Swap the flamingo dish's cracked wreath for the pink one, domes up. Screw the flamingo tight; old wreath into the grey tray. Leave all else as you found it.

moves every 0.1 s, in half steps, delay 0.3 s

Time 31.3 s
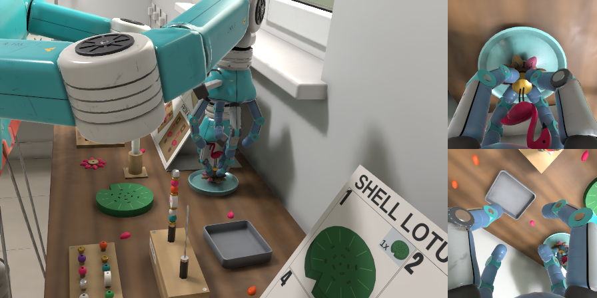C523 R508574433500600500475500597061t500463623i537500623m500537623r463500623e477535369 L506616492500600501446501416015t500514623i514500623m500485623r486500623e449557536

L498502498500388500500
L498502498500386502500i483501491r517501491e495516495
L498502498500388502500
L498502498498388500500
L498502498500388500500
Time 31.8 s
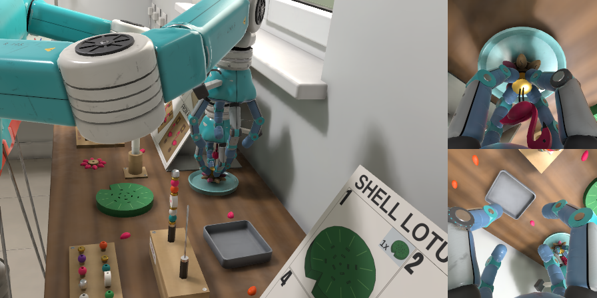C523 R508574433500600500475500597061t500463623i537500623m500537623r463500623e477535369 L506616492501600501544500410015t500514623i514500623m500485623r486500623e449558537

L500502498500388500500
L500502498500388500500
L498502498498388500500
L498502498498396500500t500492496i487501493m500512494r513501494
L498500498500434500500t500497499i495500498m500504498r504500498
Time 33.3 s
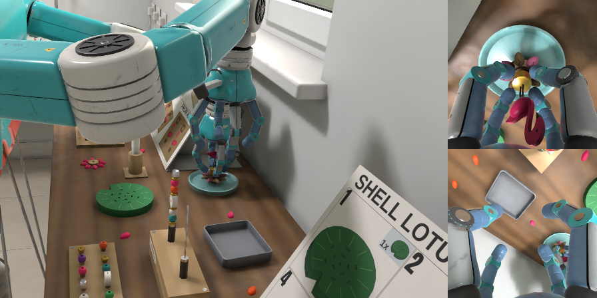C523 R508574433500600500475500597061t500463623i537500623m500537623r463500623e477535369 L506615492500600501599500514028t500521623i521500623m500479623r480500623e448560536

L500496500502602500500
L498496498500602500500
L498498500500604500500
L498498500500604500500
L498496500500602498500
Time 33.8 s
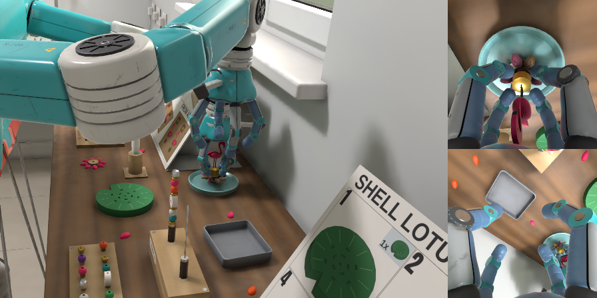C523 R508574433500600500475500597061t500463623i537500623m500537623r463500623e477535369 L506615492500600501569500428029t500521623i522500623m500479623r479500624e449558536

L498496500500600498500
L498496500500602500500
L498498500500602500500
L498498498500604500500
L500496500500602500500
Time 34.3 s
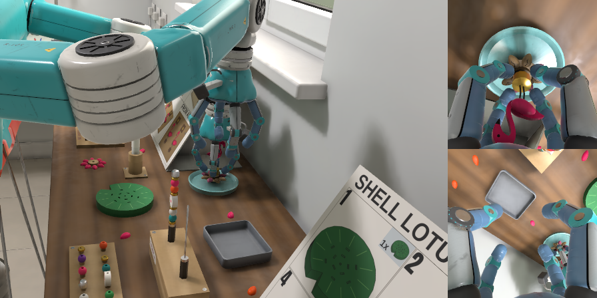C523 R508574433500600500475500597061t500463623i537500623m500537623r463500623e477535369 L506615492501600501481501402029t500521623i522500623m500479623r479500624e449557537

L500496500500602500500
L498498498500602498500
L498498500500602498500
L498496500500604500500
L498496500502598500500t500495500i495500500m500504501r505500500
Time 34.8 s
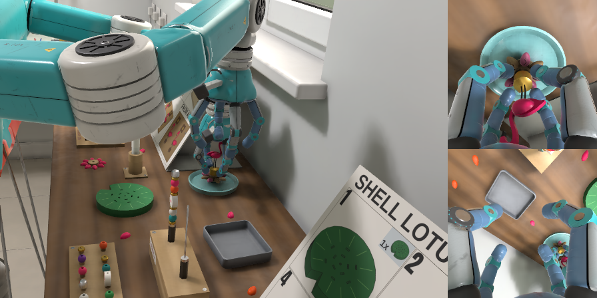C523 R508574433500600500475500597061t500463623i537500623m500537623r463500623e477535369 L506615492500600500409500458029t500521623i522500623m500479623r479500624e449555537

L498500498500576500500t500494500i494500500m500510501r506500500
L498500500500548500500m500505500
L498500500500524500500t500494499i494500499m500507499r506500499
Lt500498499i498500499m500504498r503500499
Lt500494497i493500496m500511495r508500496
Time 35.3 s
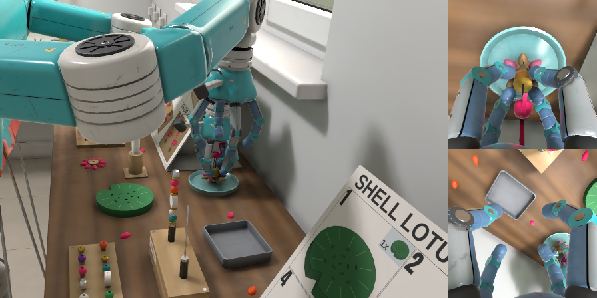C523 R508574433500600500475500597061t500463623i537500623m500537623r463500623e477535369 L506615492500600500409500542023t500518623i519500624m500481624r481500624e449554537

Lt500491495i487500493m500516492r514500493
Lt500488493i484500491m500520489r518500490
Lt500490495i487500494m500516492r515500493
Lt500492496i490500495m500514493r512500494
hold
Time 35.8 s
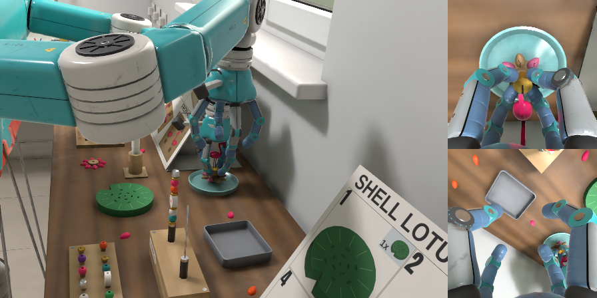C523 R508574433500600500475500597061t500463623i537500623m500537623r463500623e477535369 L506616492500600500414500552017t500515623i515500622m500485624r484500623e449554537

hold
L500500498500498500500
L500504500500492500500
L498504500500476500500e498512500
L498504500500458500500t500490495i488500494m500515492r514500493
L498504498500430500500t500489494i486500493m500517491r515500492
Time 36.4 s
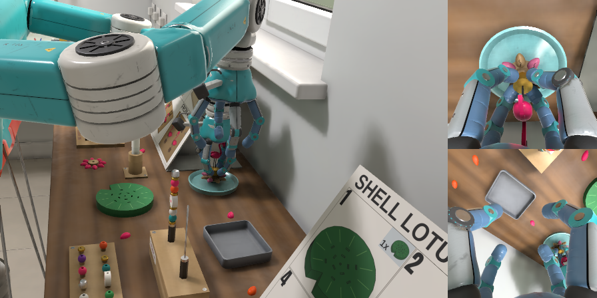C523 R508574433500600500475500597061t500463623i537500623m500537623r463500623e477535369 L506616492500600500414500551016t500515623i515500622m500486623r484500623e449554537

L498504498500406500500m500518491r516500492
L498502500500398500500i486500493
L498502500500396500500t500489495
L498502500500394500500
L498502500500394500500
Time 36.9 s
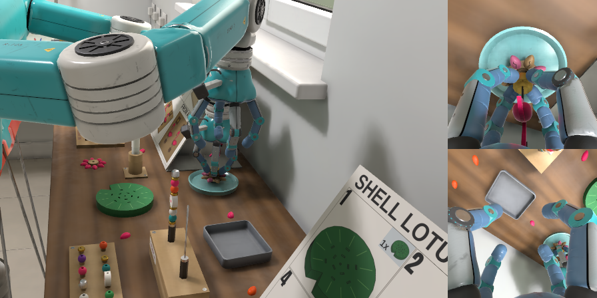C523 R508574433500600500475500597061t500463623i537500623m500537623r463500623e477535369 L506616492501600501400501494016t500515622i514500622m500486623r485500623e449556537

L498504500498396502500e498512498
L498504500498394500500
L498502498500394500500
L498502500500394502500
L498502500500394502500
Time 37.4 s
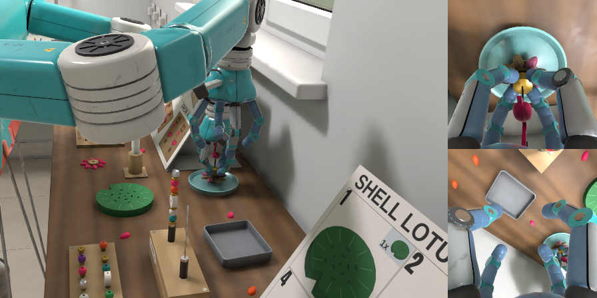C523 R508574433500600500475500597061t500463623i537500623m500537623r463500623e477535369 L506616492500600500447500415016t500515623i514500622m500486623r485500623e449556537

L498502500500396500500e498516498
L498502500500396500500
L498502500500398500500
L498500500500420500500
L498498498500448500500
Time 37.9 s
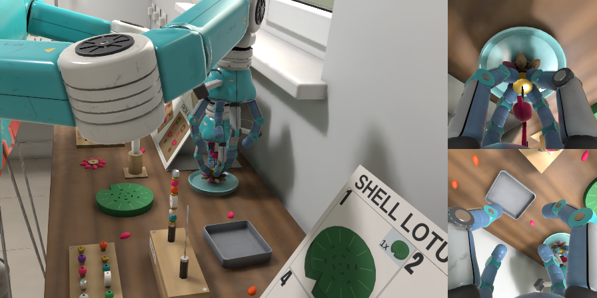C523 R508574433500600500475500597061t500463623i537500623m500537623r463500623e477535369 L506616492500600501540500408016t500515623i514500622m500486623r485500623e449558536

L498496500500460500500
L498492500500464500500
L498488500500478500500t500490495i488500495m500516492r513500493
L500484498500492500500t500492496i491500496m500513493r511500495
L500482498
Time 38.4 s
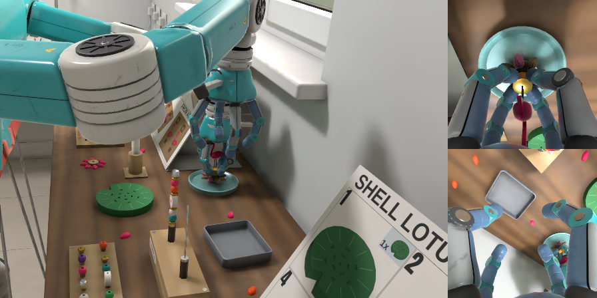C523 R508574433500600500475500597061t500463623i537500623m500537623r463500623e477535369 L506616492500600501584500446016t500515623i515500622m500486623r485500623e448559536

L498480500
hold
L498492500
hold
hold
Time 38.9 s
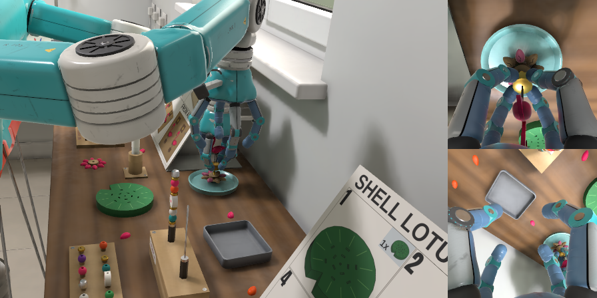C523 R508574433500600500475500597061t500463623i537500623m500537623r463500623e477535369 L506612492500600500587500452016t500515623i515500623m500485623r485500623e449558537

hold
hold
L498498500
L498500500
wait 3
L498484500
R498498502 L496470499
R497502510500498500500 L485446496
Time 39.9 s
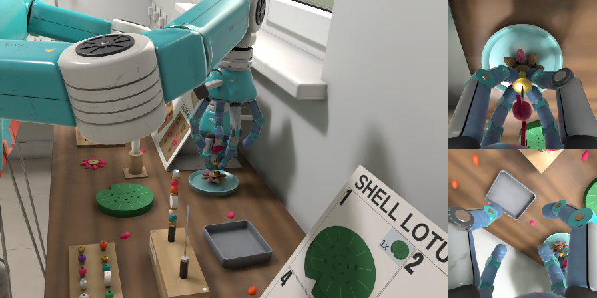C523 R508574433500600500475500597061t500463623i537500623m500537623r463500623e477535369 L506613492500600501587500451016t500515623i515500623m500485623r485500623e449558537

R497506525500494500500 L470426490
R497516549500488500500 L446416488
R496524569500484500500 L426418489
R496530585500482498500 L410434507t500491496i489500495m500514493r512500494e493466566
R495534594500478498500 L399450529t500490495i488500494m500516492r514500493e486458585
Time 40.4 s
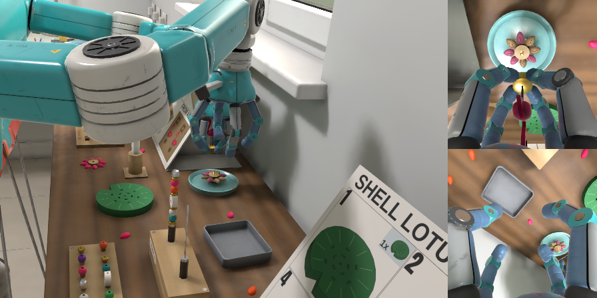C523 R508576437500600500472500596061t500463623i537500623m500537623r463500623e478536371 L502600491500600500588500452016t500515623i515500623m500485623r485500623e449553540

R496536598500478500500 L396464551t500489494i486500493m500517491r515500492e477454594
R496536598500478500500 L400474565m500518490r516500491e468464598
R496534596502478500500 L410484578
R496536598502478498500 L422492590r516500492
R496536600502478498500 L438498602r515500492
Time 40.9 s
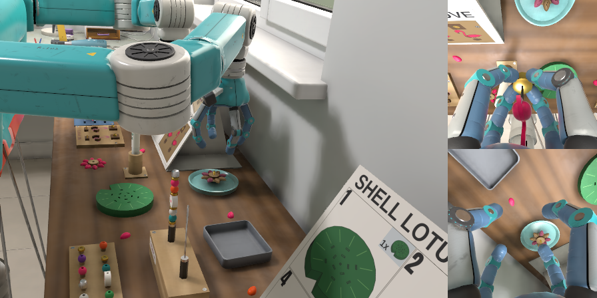C523 R507585461499600500455500589061t500463623i537500623m500537623r463500623e483541390 L477586497502600500587499452016t500515623i515500623m500485623r485500623e446543559

R495536594500478500500 L449504606
R497544577500480500500 L453506610502500502500
R496550555502484498500 L457506607t500492496i490500495m500513493r511500495
R498546529502492498500 L461504595
R497532510 L467504582
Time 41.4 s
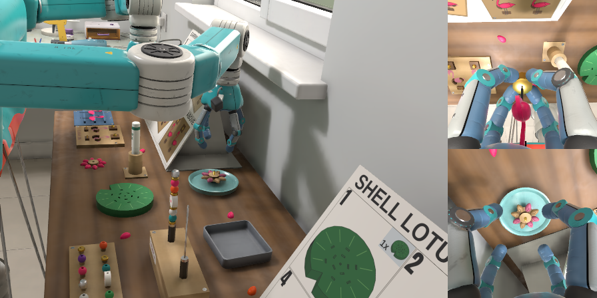C523 R506596487499600500437499578061t500463623i537500623m500537623r463500623e482546416 L460586523501600500588499452016t500515623i515500623m500485623r485500623e431542585

R498514502500498500500 L478502556m501513494
L485500535
L492498515
hold
hold
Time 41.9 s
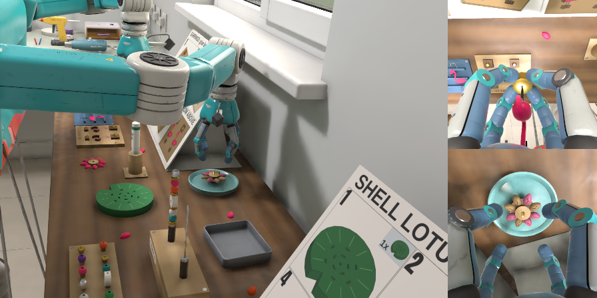C523 R506605492499600500432500574061t500463623i537500623m500537623r463500623e480551424 L451587544501600501588500452016t500515623i515500623m500485623r485500623e411541602

hold
hold
R498506500
R498518500500498500500
R496534501500496500500
R496544503500494498500e496518503
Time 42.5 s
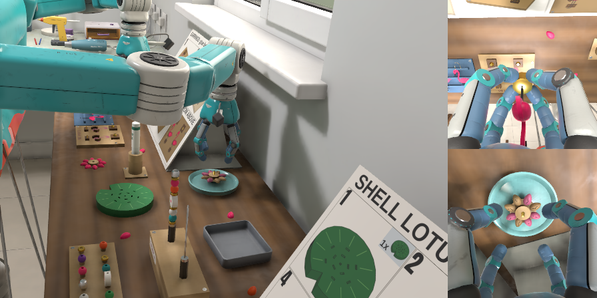C523 R506605492499600500432500574061t500463623i537500623m500537623r463500623e480551424 L451587545500600501587500452016t500515623i515500623m500485623r485500623e409541604

R498542502
R498532500
R498524498
R498518500
R498508500
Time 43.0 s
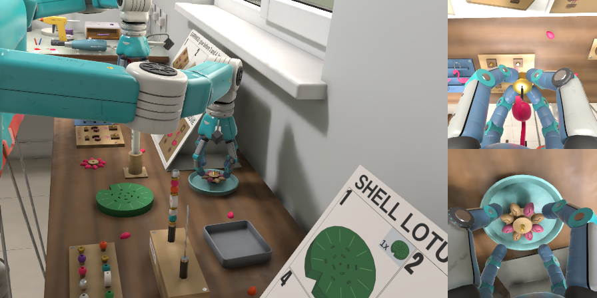C523 R505615493500600500430500571061t500463623i537500623m500537623r463500623e479555425 L451587545500600501587500452016t500515623i515500623m500485623r485500623e409541604

hold
hold
Rt500504500i496500500m500496500r504500500
Rt500512500i488500500m500488500r512500500
Rt500512500
Rt500512500i488500500m500488500r512500500
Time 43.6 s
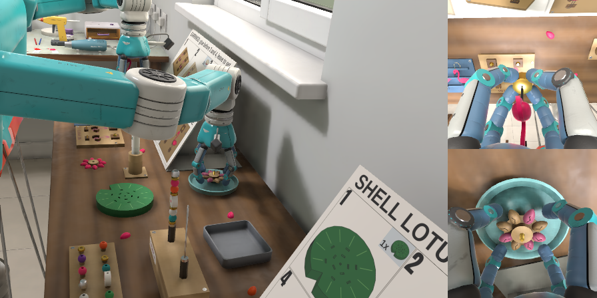C523 R505619493500600500430500572061t500463623i537500623m500537623r463500623e479558425 L451587545501600501587500452016t500515623i515500623m500485623r485500623e409541604

Rt500502500i498500500m500498500r502500500
Rt500504498i494500498m500494498r505500498
Rt500507496i489500495m500489495r511500495
Rt500509496i488500495m500487495r513500495
Rr511500496
Rm500489496
hold
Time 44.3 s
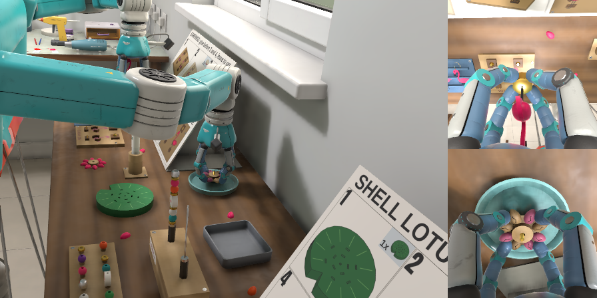C523 R505619493500600500430500572039t500474623i526500623m500526623r474500622e479558425 L451587545500600501588500452016t500515623i515500623m500485623r485500623e409541604

hold
R500486500
R500474500
R498460498
R497452494500498500500 Li490499495m501514493r511499495
R504452473500496500500
R508460446500494500500
R513480421500492502500
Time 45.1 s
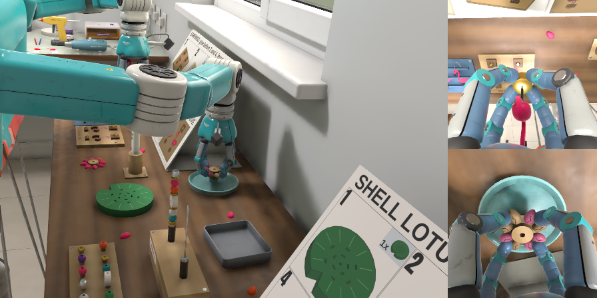C523 R505615493500600500430500572038t500474623i526500622m500526622r474500622e479555425 L451587545500600501588500452016t500515623i515500623m500485623r485500623e409541604

R517494405500490502500e515494409
R518500398500490500500
R518502398500490500500
R516502399500490500500
R516502399500490500500 Li490499495m501514493r511499495
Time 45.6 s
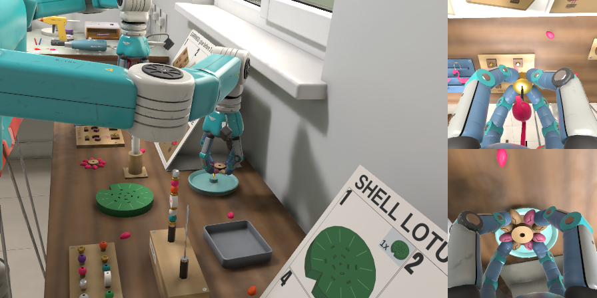C523 R508607477500600500426500567038t500474623i526500622m500526622r474500622e483552409 L451587545500600501587500452016t500515623i515500623m500485623r485500623e409541604

R517502396500490500500 Li490499495m501514493r511499495
R518504400500492500500 Li490499495m501514493r511499495
R515512411500492500500 Lm501514494r511499495
R510522430498492502500 Lm501514494r511499495
R506528459 Lm501514494r511499495
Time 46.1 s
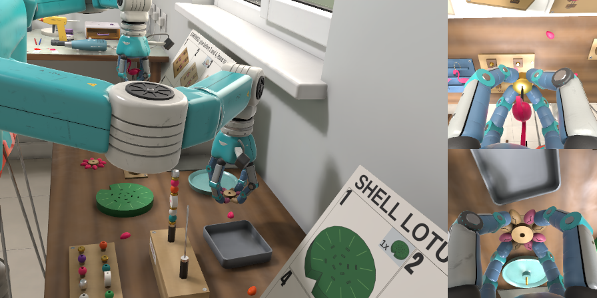C523 R514608450500600501420500560038t500474623i526500622m500526622r474500622e482552384 L451587545500600501588500452016t500515623i515500623m500485623r485500623e409541604

R502526484500498500500 Li490499495m501514493r511499495
R500514498
R498502500
Li490499496m501514493r511499495
Li490499496m501514493r511499495
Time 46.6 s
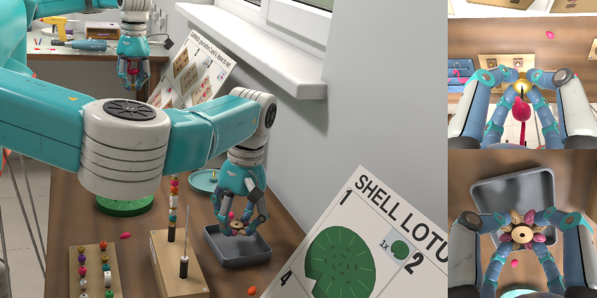C523 R517615434499600500417499556038t500474623i526500622m500526622r474500622e478554373 L451587545500600501588500452016t500515623i515500623m500485624r485500623e409541604

Li490499495m501514493r511499495
R498502500i490499496r510499496 Li490499495m501514493r511499495
R498506500i490499496r510499496 Li490499495m501514493r511499495
R500508498i490499496r510499496e500498500 Li490499495m501514493r511499495
R500508498i490499496r510499496 Li490499495m501514493r511499495
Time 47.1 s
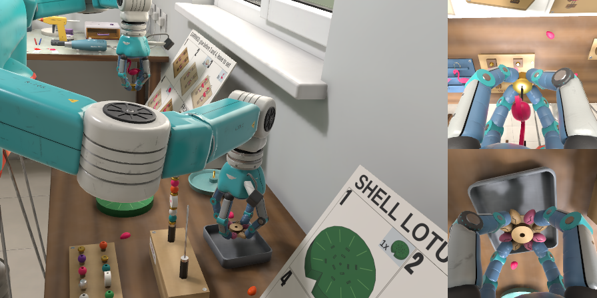C523 R517615434500600500417499555038t500474623i526500622m500526622r474500622e478555373 L451587545500600501588500452016t500515623i515500623m500485624r485500623e409541604

R500508498i490499497r510499497 Li490499495m501514493r511499495
R498510500i490499497r510499497 Li490499495m501514493r511499495
R498508500i490498497r510499497 Li490499495m501514493r511499495
R498508500i490498496r510498496 Li490499495m501514493r511499495
R498508500i490498496r510498496 Li490499495m501514493r511499495
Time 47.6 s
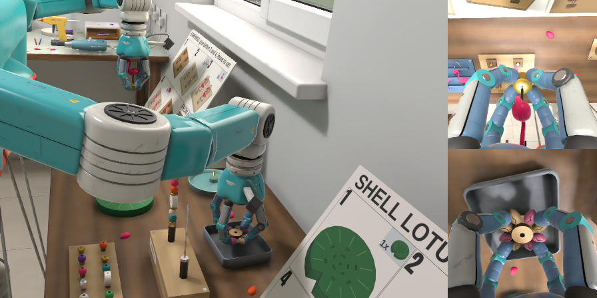C523 R517619434500600500417499555038t500474623i526500622m500526622r474500622e478555373 L451587545501600501588500452016t500515623i515500623m500485624r485500623e409541604

R498510500i490498496r510498496 Lt500492497i490499495m501514493r511499495
R500508500i490498497r510498497 Li490499495m501514493r511499495
R500508498i490498497r510498497 Li490499495m501514493r511499495
R498508498i490498497r510498497 Lt500492496i490499495m501514493r511499495
R498508500i490498496r510498496 Li490499495m501514493r511499495
